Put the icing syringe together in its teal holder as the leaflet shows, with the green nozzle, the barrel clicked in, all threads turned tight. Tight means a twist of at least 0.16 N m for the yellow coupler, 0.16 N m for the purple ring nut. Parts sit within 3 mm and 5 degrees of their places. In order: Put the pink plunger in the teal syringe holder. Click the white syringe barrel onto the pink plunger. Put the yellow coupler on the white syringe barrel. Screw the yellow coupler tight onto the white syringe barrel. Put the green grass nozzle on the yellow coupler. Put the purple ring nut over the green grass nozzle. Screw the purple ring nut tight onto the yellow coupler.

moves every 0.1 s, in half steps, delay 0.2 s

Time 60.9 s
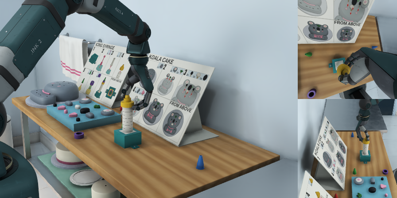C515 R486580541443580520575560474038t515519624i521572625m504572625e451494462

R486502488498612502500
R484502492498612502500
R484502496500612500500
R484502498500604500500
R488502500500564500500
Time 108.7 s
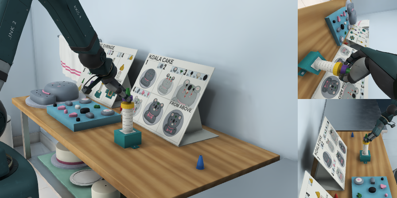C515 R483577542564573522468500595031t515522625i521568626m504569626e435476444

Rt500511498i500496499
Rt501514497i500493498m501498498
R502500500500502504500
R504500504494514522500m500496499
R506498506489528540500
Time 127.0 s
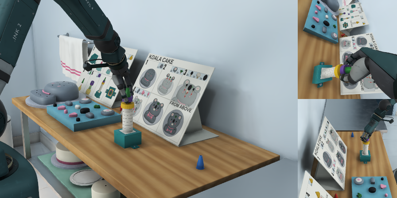C515 R483577542525597497511500599029t514523624i521566625m504566625e438479447

R508498498515552534500
R508498496519552532500t504511498i500492498
R508500494523552532500
R506500494527552529500
R504502492531550527500
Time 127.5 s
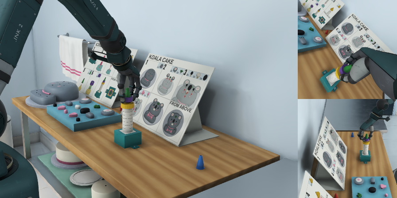C515 R484577542492600505557500582028t514523624i521566625m504566625e440479447

R504502490535548525500
R502504490539544525500
R502506490542540523500
R500508490542536521500t503508499i499494499m500497500
R498508494526520513500t501503500i500498500m500499500
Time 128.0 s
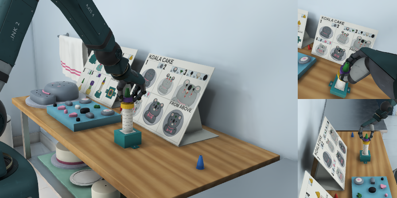C515 R485577542478586547589499545029t514523624i521566625m504567625e440477443

R498506500502502504500t500499500i500501500m500501500
R498502508468478487500t500497500i500503500m499503500
R496498512443454473500t500496499i500504499m499504500
R496496514439438463500
R494494512447430459500t501500500i500504500m500502500
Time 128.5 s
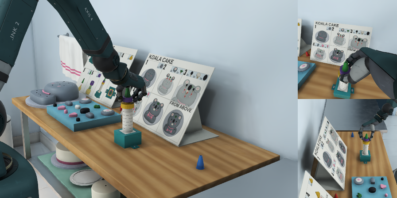C515 R485578541478585548590499544034t514520625i521569626m504570625e440477443

R492496510457424457500
R490496508465422453500t501502500
R488498504475422450500m500501501
R486500502483422446500t500501500
R488502498491426442500
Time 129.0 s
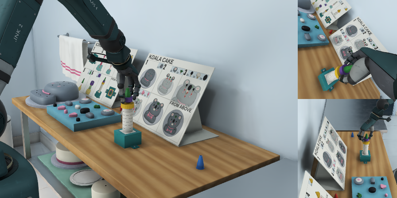C515 R484577542503600499541500591038t515520624i521573625m504572625e440479447

R488504496497428436500
R488506494507434432500
R490506492513446432500
R494506492511468456500
R498502498
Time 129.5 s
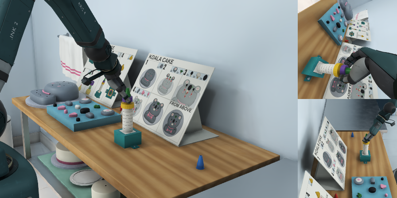C515 R483578542557581515476499597038t515520624i521573626m504573626e436477445

R500500500500498498500
hold
hold
R500500500t500505500i500495500m500494500
R500500500500502504500
R502500502494514520500t500499500i500494500m500494500
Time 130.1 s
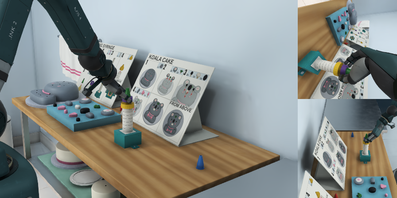C515 R483578542566572523467500594038t515520624i521573626m504573626e435476444

R506498506489526536500t500498500i500494500m500494500
R506498506489534544500t501502500i500499500m500499500
R506496506493538544500t501508499i500498499m500500499
R508496504497540542500t501513498i500497499m500499499
R508496504499544540500t501513497i499495498m500497498
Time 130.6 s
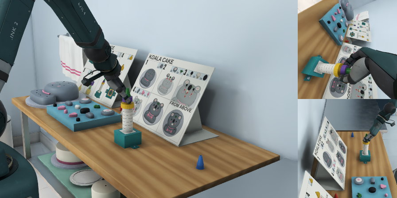C515 R483578542550586509483500598031t514520625i521566626m504566626e436477445

R508496502503544538500
R508498502507546534500t502511498i499493499m500495499
R508498500509546532500i500493499
R508498498511548532500
R508498498515548530500
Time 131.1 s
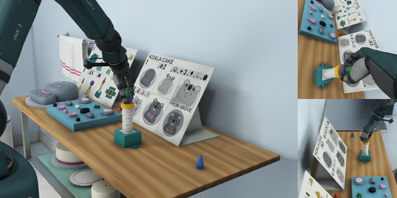C515 R483578542516599496523500597028t514524624i521567625m504567625e439479448

R508498496517548530500
R506500494519548528500
R506500494523546526500
R506500492527544525500
R504502492529544525500
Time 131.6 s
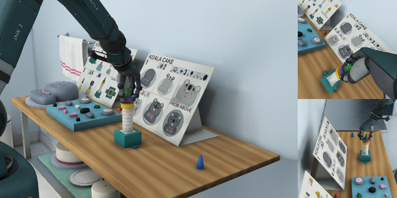C515 R484578542488599510563500577028t514524624i522566626m503566625e440479446

R502504490532542523500
R502506490534540523500
R500508490538536521500
R498510490538532519500t503509498i499496498m500496499
R498510494522518514500t501503500i500499500m500499500
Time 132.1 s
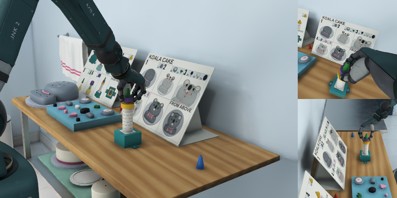C515 R485577542478587545589499546029t513523624i522566626m504568625e440477443

R498508500500502504500t500499500i500501500m500501500
R496504506468476487500t500497500i500503500m499503500
R496500512443452473500t500496500i500505500m499505501
R496496516439438463500m500504500
R494494512447430461500t500499500i500504500
